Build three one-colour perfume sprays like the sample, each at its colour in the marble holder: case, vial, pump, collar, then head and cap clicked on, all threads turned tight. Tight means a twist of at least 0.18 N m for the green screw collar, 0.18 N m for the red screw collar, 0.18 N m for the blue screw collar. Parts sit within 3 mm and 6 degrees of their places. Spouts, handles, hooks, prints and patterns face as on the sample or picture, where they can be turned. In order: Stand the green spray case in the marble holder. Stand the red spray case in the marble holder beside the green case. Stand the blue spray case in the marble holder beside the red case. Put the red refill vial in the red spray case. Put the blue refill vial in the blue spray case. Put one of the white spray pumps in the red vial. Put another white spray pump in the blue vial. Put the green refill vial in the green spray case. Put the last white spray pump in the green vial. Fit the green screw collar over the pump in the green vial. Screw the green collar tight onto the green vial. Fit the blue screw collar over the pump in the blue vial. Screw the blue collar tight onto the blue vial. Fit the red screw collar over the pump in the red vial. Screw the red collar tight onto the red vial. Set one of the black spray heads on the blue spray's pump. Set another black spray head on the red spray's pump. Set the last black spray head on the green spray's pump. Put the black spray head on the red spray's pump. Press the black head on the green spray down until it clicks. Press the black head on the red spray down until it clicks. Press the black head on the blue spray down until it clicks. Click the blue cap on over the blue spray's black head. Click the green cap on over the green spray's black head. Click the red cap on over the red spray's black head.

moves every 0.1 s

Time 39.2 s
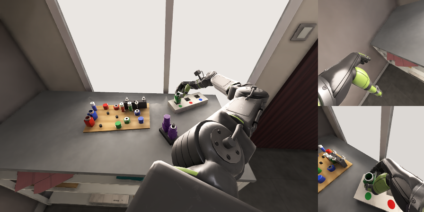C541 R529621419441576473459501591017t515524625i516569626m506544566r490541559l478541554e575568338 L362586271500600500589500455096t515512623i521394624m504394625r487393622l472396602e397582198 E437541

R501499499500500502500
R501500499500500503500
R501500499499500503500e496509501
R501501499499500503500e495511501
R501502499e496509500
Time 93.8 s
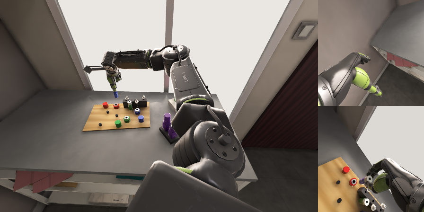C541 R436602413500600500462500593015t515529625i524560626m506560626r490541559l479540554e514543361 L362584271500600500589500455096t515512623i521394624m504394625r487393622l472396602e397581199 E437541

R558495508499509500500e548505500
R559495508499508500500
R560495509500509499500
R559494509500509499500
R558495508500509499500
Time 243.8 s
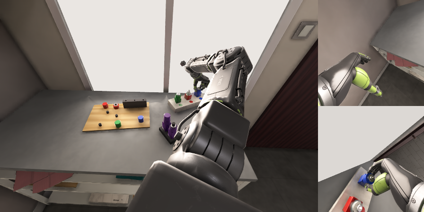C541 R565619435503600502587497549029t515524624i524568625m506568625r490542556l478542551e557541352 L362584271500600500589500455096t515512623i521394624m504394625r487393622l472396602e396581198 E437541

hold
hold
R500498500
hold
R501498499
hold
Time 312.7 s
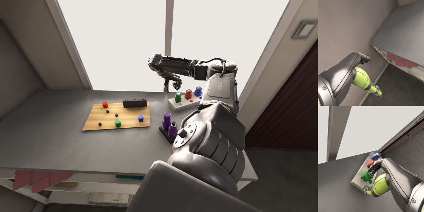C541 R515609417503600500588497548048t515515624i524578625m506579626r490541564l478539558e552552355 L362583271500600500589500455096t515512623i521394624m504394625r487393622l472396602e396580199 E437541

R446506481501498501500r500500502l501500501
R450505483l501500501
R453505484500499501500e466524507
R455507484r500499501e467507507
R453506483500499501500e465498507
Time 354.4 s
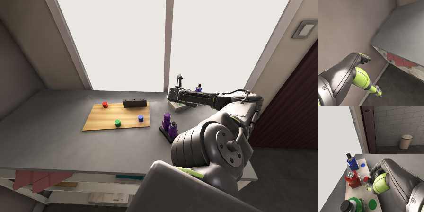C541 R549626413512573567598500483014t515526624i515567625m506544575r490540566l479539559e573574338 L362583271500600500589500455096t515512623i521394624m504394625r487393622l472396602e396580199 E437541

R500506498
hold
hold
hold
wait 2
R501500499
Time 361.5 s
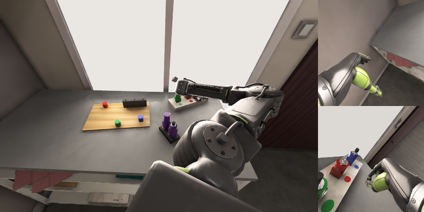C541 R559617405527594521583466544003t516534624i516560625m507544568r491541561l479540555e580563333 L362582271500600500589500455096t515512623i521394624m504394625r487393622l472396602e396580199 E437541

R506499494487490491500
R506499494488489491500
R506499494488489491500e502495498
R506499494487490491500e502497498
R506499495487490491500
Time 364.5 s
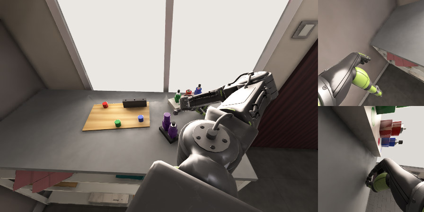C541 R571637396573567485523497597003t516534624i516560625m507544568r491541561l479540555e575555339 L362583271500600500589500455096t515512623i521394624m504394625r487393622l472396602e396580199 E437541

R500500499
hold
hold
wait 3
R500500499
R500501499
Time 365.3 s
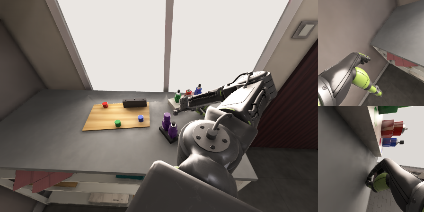C541 R571637396573567485523497597003t516534624i516560625m507544568r491541561l479540555e575555340 L362583271500600500589500455096t515512623i521394624m504394625r487393622l472396602e396580199 E437541

hold
hold
R501500499t501502500
Rt500501500i500499500
Rt500499500i500501500
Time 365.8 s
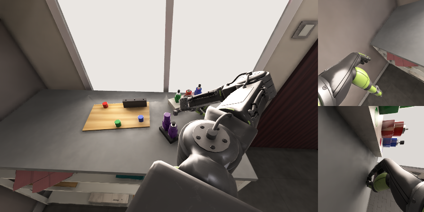C541 R571638396573567485523497597003t515534624i516561625m507544568r491541561l479540555e575555340 L362583271500600500589500455096t515512623i521394624m504394625r487393622l472396602e396580200 E437541

Rt501497500i500503500
Rt501494500i500505500
Rt501490500i499509500m500500502r500500502l500500502
Rt501489500i499510500m500499503
R500499499t501490500i499507500m500500505r499500503
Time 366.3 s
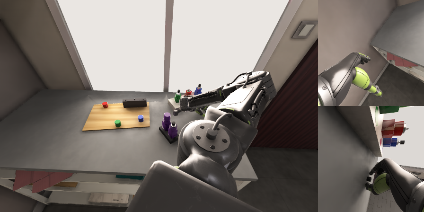C541 R571638396573567485523497597017t514525624i515570625m507543570r491541563l479540556e575555340 L362583271500600500589500455096t515512623i521394624m504394625r487393622l472396602e396580200 E437541

Ri500501500m500499503l500500502
Rt502496501i500498500m500500502r500500502
Rm499500502r500500502
Rt503499501l500499501
R500498499t503500501
R500492499r500500501
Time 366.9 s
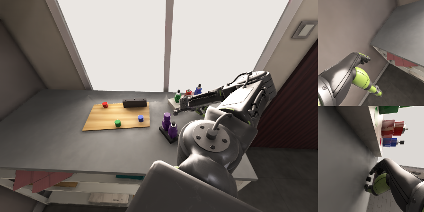C541 R571637396573567485523497597020t515521625i515570625m506543574r490540566l478539559e575555340 L362583271500600500589500455096t515512623i521394624m504394625r487393622l472396602e396580199 E437541

R500485499t503501500l501500501
R501479499500500500500t500503500l501500501
R501477499t499503499
R500480499
R500485499t499501500
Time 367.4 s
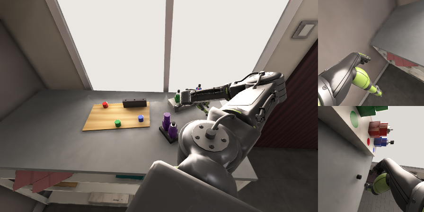C541 R571628396573567485523497597017t516524624i515570625m506543574r490540566l479539559e579554336 L362583271500600500589500455096t515512623i521394624m504394625r487393622l472396602e396580200 E437541

R500492499
R500497499
hold
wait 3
R499499499
hold
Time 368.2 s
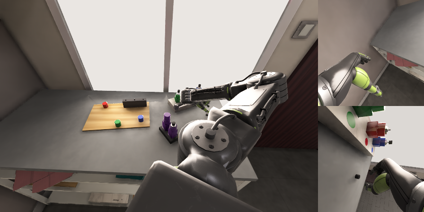C541 R571626396573567485523497597017t516524625i515570625m506543574r490540566l479539559e579553335 L362583271500600500589500455096t515512623i521394624m504394625r487393622l472396602e396580199 E437541

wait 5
Rt499499500i500501501
Rt499492501i501510502m500501512
Rt499479501i502522501m499511532
Rt500469499i505529499m499540547
Rt501472497i507525497m500559538
Rt501482497i507515497m501547519
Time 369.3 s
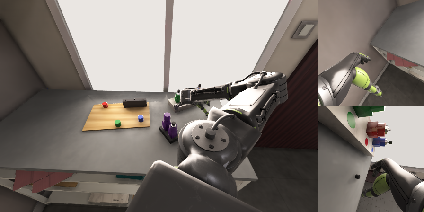C541 R571626396573567485523497597077t515496625i520599626m505576622r490540566l479539559e579553335 L362583271500600500589500455096t515512623i521394624m504394625r487393622l472396602e396580199 E437541

Rm502528503
Rm501512500
Ri500501500
Rm500503500
hold
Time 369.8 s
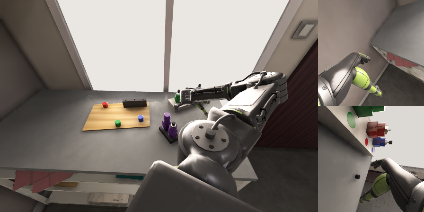C541 R571626396573567485523497597096t515488623i524606624m506606625r490540566l479539559e579553335 L362583271500600500589500455096t515512623i521394624m504394625r487393622l472396602e396580199 E437541

R500497499499498501500t500517502i500484502m500488500
R500494499498495502500i500484501
R500494498497490503500t500515501i500486501m500488500
R501496497495485505500t500510500i500490500m500488500e516496479
R501498497493481507500t500511500i500488500m500488500e518495474 Le500500500
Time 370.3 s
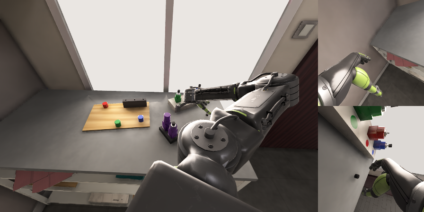C541 R571625395571570491508504600069t516506625i524589626m506592625r490540566l479539559e584552329 L362583271500600500589500455096t515512623i521394624m504394625r487393622l472396602e396581199 E437541

R501499497491478508500t499513500m500488500
R501499496491477508500t500511500i500489500m500488500
R501498497491477508500t500509500i500488500m500488500
R501498497491477508500t500509500i500489500m500488500
R501499497491477508500t500503500i500494500m500495500e505483484
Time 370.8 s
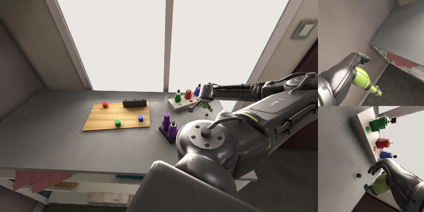C541 R571625395561579507465519592034t515522625i524570626m506572626r490540566l479539559e591544316 L362583271500600500589500455096t515512623i521394624m504394625r487393622l472396602e396580200 E437541

R502499497492477508500t500504500i500497500m500495500
R502499498492478508500t500503499i500498499m500498499
R502498498492479507500i500499500m500497500e491473506
R501498499493482507500m500499500e496488502
R501498501494483506500i500501500
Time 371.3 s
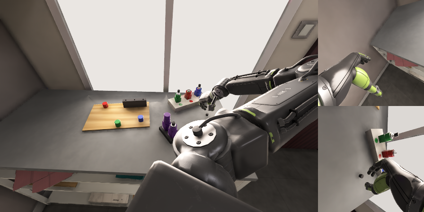C541 R572625395544588515429524567025t515526624i524567626m506568625r490540566l479539559e589533315 L362582271500600500589500455096t515512623i521394624m504394625r487393622l472396602e396580200 E437541

R502498500494482506500e511529490
R501499499492479507500
R501499498491476508500
R501499499491475508500
R501499500491476508500
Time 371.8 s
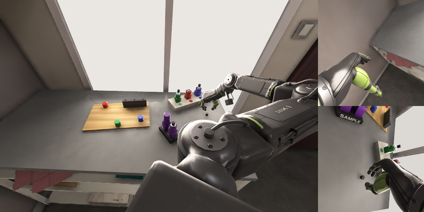C541 R572625395527595516408521535025t515527624i524567625m506568625r490540566l479539559e593550313 L362582271500600500589500455096t515512623i521394624m504394625r487393622l472396602e396580200 E437541

R500499500491476507500
R501499500491477507500
R502499500490477507500
R502500500491478507500
R502502500492479506500
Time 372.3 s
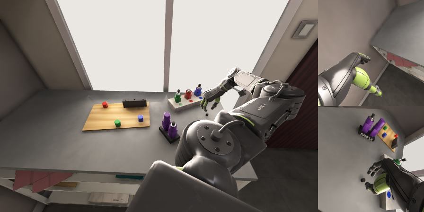C541 R572626395505600506401506484025t515527624i524567625m506568625r490540566l479539559e584559328 L362582271500600500589500455096t515512623i521394624m504394625r487393622l472396602e396580199 E437541

R501506499494484504500
R500511499496491502500
R501511499498496501500
hold
R500500498
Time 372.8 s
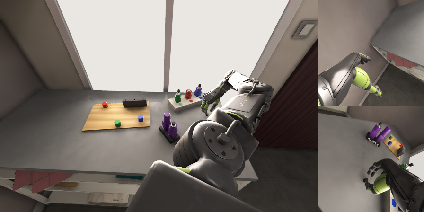C541 R572631395500600500405500468025t515527624i524567625m506568625r490540566l479539559e576563338 L362582271500600500589500455096t515512623i521394624m504394625r487393622l472396602e396580199 E437541

hold
hold
hold
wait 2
R500504499
R500510499
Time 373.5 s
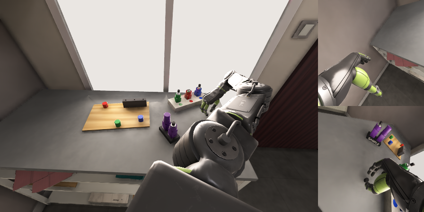C541 R572632395500600500405500468025t515527624i524567625m506568625r490540566l479539559e575564338 L362582271500600500589500455096t515512623i521394624m504394625r487393622l472396602e396580199 E437541

R499511500
R500509499
R500504499
hold
hold
hold
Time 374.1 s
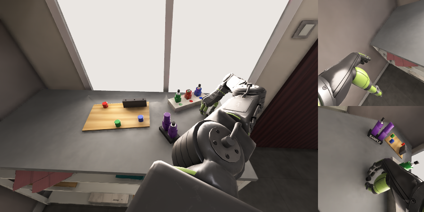C541 R572636395500600500405500468025t515527624i524567625m506568625r490540566l479539559e573566340 L362582271500600500589500455096t515512623i521394624m504394625r487393622l472396602e396580199 E437541

R499499498
Rt500504500i500496500m500495500
hold
Ri500496500m500495500
Rt500503500i500496500m500495500
Rt500503500i500496500m500495500
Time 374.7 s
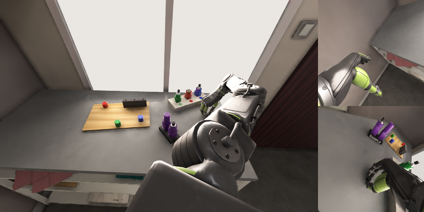C541 R572636395500600500405500468016t515531624i524563625m506562625r490540566l479539559e574566339 L362582271500600500589500455096t515512623i521394624m504394625r487393622l472396602e396580199 E437541

Ri500496500m500495500
Rt500503500i500495500m500495499
Rt500503500i500495500m500494499
Rt500499500i500495500m500499500
Rt500503499i500499499m500499499
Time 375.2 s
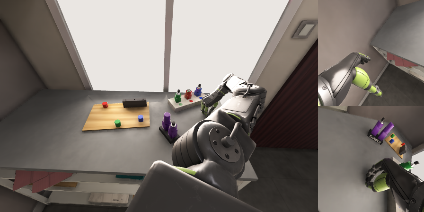C541 R572636395500600500405500468010t515531625i524556626m506556626r490540566l479539559e574566339 L362582271500600500589500455096t515512623i521394624m504394625r487393622l472396602e396580199 E437541

Rt500507498i499499499m500498499r500500497l500500498
Rt500506498i499501499m500498499
Rt500505499i499499500r500500497l500500497
Ri500497499r500500497
Rl500501498
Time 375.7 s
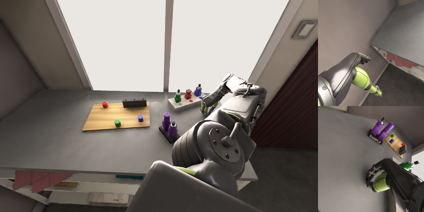C541 R572636395500600500405500468009t515533624i524558625m506556625r490540562l479539556e574566339 L362582271500600500589500455096t515512623i521394624m504394625r487393622l472396602e396580199 E437541

R500497498r500501498
R500489499
R498480500500503500500
R494477504500510500500
R491478509500517500500
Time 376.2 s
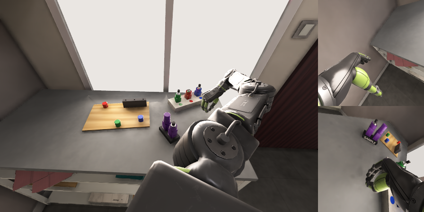C541 R570629397500600500402500478009t515533624i524557625m506556625r490541561l478540555e577563337 L362582271500600500589500455096t515512623i521394624m504394625r487393622l472396602e396580199 E437541

R488481513500522500500
R487485515500525500500e509491491
R487487515501525500500t501505499i499498500m500497499r500500499l500500499
R487487515501526500500t501506499
R487486515500526501500
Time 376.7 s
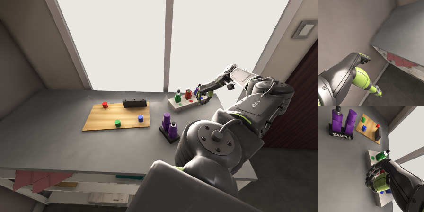C541 R564621406500600500403500525009t516533624i524558626m507556626r490541560l478540555e582558331 L362583271500600500589500455096t515512623i521394624m504394625r487393622l472396602e396580199 E437541

R487486515500526500500i499497499r500501499
R487487515500525500500l501500499
R487487515501525500500
R487487515501526500500
R487486515500526501500
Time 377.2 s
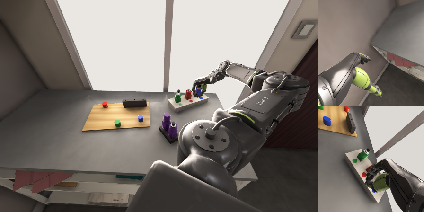C541 R557614415499600499426500568008t516533624i523558626m507556626r490542560l479540554e585552328 L362583271500600500589500455096t515512623i521394624m504394625r487393622l472396602e396580199 E437541

R487486515500526501500e495475505
R487487515500526500500
R487487515500525499500
R487486515500525500500
R488488513500523501500
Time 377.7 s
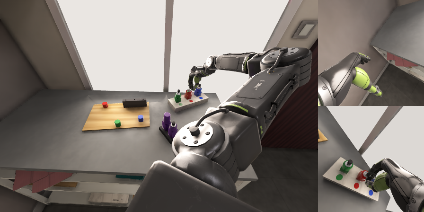C541 R550607424499600499466500594008t516533624i523558626m507556626r490542560l479540554e579536332 L362582271500600500589500455096t515512623i521394624m504394625r487393622l472396602e396580199 E437541

R490491511500520501500
R493497508501515500500
R496503504501509500500
R498503501
hold
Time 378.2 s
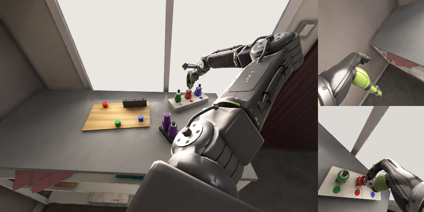C541 R547607427499600500484500599008t516533624i523558626m507556626r490542560l479540554e573529336 L362582271500600500589500455096t515512623i521394624m504394625r487393622l472396602e396580199 E437541

hold
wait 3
R501498498
R501498498500501500500
hold
R500498499500500500500
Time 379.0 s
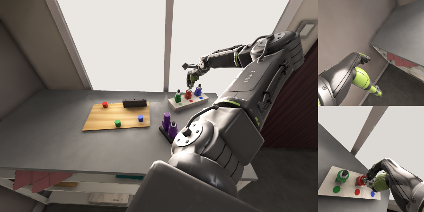C541 R547607427499600500485500599008t516533624i523558626m507556626r490542560l479540554e573528336 L362582271500600500589500455096t515512623i521394624m504394625r487393622l472396602e396580199 E437541

hold
hold
hold
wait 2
R500501499501500501500
R499503500
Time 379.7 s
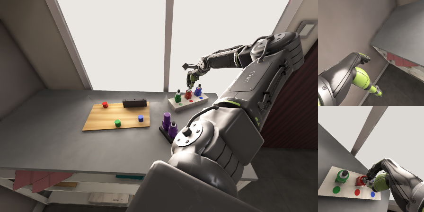C541 R547608427498600500485499599008t516533624i523558626m507556626r490542560l479540554e573529336 L362582271500600500589500455096t515512623i521394624m504394625r487393622l472396602e396580199 E437541

R499504500501500501500
R500504499
hold
hold
hold
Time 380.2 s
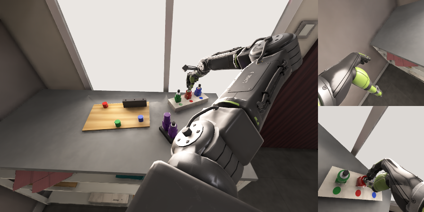C541 R547609428497600501485499599008t516533624i523558626m507556626r490542560l479540554e573530337 L362582271500600500589500455096t515512623i521394624m504394625r487393622l472396602e396580199 E437541

hold
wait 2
R501498499
hold
Rt499506498i500498499
R500499499
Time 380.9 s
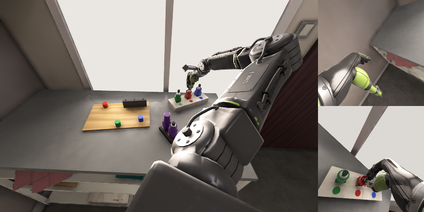C541 R547609428497600501485499599008t515533624i524558626m507556626r490542560l479540554e573530337 L362582271500600500589500455096t515512623i521394624m504394625r487393622l472396602e396580199 E437541

hold
hold
hold
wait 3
Rt500503499i500499499m500498499
R500499498500499500500t500500501i500499500m500499500
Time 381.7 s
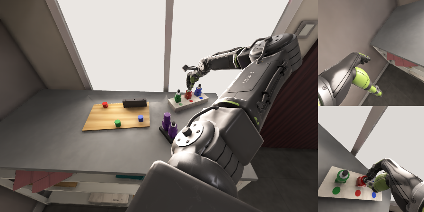C541 R547609428497600501485499599009t515533624i524558625m507557626r490542560l479540554e573530337 L362582271500600500589500455096t515512623i521394624m504394625r487393622l472396602e396580199 E437541

Rt500498500i500502500m500502500
R500498499500499500500t500496500i500505500m500505500
R500498499500499500500t500490499i500512500m500514499r500499502l500500501
R500498499500499500500t500488499i500513500m500516499r500498503l500498502
R500493499t500492500m500511500r500499505l500498503
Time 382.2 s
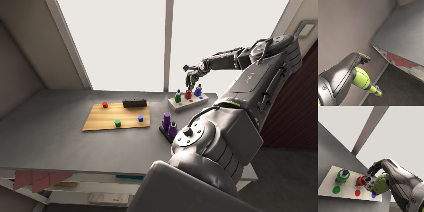C541 R547609428497600501483499598029t515524624i524568625m507568625r490541561l479540555e573530337 L362582271500600500589500455096t515512623i521394624m504394625r487393622l472396602e396580199 E437541

R499487499l500498503
R496483498502500500500r500500502l500500502
R492482498504500500500m500499500r500500502l500500502
R487489499506501500500
R484496499507501500500
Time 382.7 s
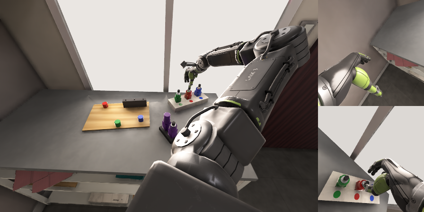C541 R543602428498600508484492598036t515521624i524572625m507572625r490540566l478538558e572525335 L362582271500600500589500455096t515512623i521394624m504394625r487393622l472396602e396580199 E437541

R481501499508501501500l500501501
R481501498508500501500
R481502497508500501500
R482501497509500502500
R483500498510500502500
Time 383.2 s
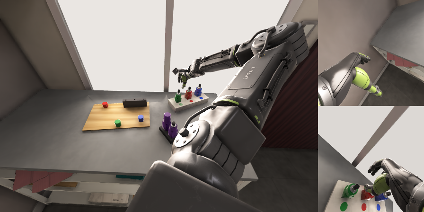C541 R533603428496597523484476596036t515521624i524573625m507572625r490540566l478539559e571524336 L362583271500600500589500455096t515512623i521394624m504394625r487393622l472396602e396580199 E437541

R484500499512501502500
R481501499514501502500e515534498
R480500499514500502500e509529500
R483500498512500502500e505522501
R490499499508500501500e502516502
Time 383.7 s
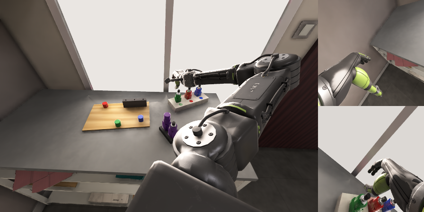C541 R523604429493589545487455588036t515521624i524573625m507572625r490540566l478539559e578540334 L362583271500600500589500455096t515512623i521394624m504394625r487393622l472396602e396580199 E437541

R496499499e501508501
Re499501501
hold
hold
Rt501501500i500501500
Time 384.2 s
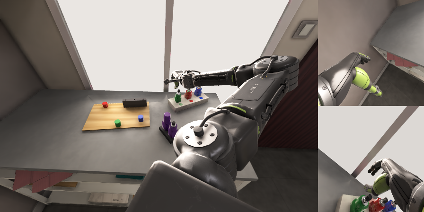C541 R523604429493588546487453587036t515521624i524573625m507572625r490540566l478539559e578542335 L362582271500600500589500455096t515512623i521394624m504394625r487393622l472396602e396580199 E437541

Rt521511500i501516500m500508502r499500502
Rt544530490i502537495m500527503r499502524l501498508
Rt551550474i502558481m499561492r495535552l495513535
Rt532562458i501551476m498563483r493588540l486551543
R500498499501500500500t497559456i500529482m498547479r494596512l480577522
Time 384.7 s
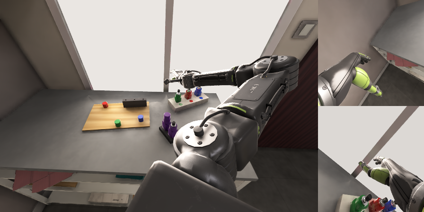C541 R523604429493588546487453587046t570566602i526628611m506627622r486572618l475550594e578542335 L362582271500600500589500455096t515512623i521394624m504394625r487393622l472396602e396580199 E437541

Rt486538472i500511491r497569484l482568495
Rt491515488i500505495m499511490r499528482l493534486
Rt499503497i500493504m499500499l500512490
Rt503497502i498469512m500478511r501490506l502500500
Rt503496504i497449507m500451513r503463514l505482508
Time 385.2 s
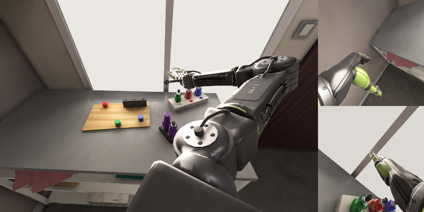C541 R523604429493588547487453587011t560601576i525619612m504636615r483635605l460617590e579542335 L362582271500600500589500455096t515512623i521394624m504394625r487393622l472396602e396580199 E437541

Rt504495504i498455499m500447504r504446507l507463507
Rt504496502i499472492m500459494r503453497l507459500
Rt503497501r501474494l504472495
Rm500492496r500490496
Rt501499501r500495498l501494497
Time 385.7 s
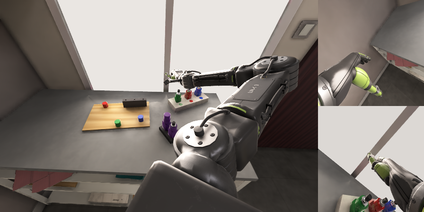C541 R523604429493588547487453587000t564596579i523581605m504585612r486581608l468572593e579542335 L362582271500600500589500455096t515512623i521394624m504394625r487393622l472396602e396580199 E437541

R500501499
R500509499
R500518499
R501527498
R501530498
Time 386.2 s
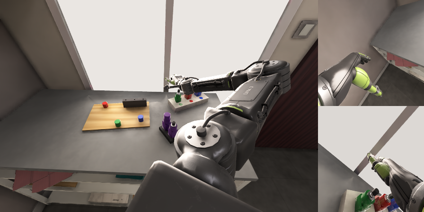C541 R523612429493588547487453587000t565596580i523581605m504584611r487578606l469569591e577545337 L362582271500600500589500455096t515512623i521394624m504394625r487393622l472396602e396580199 E437541

R500525499
R500515499
R501506498
hold
hold
hold
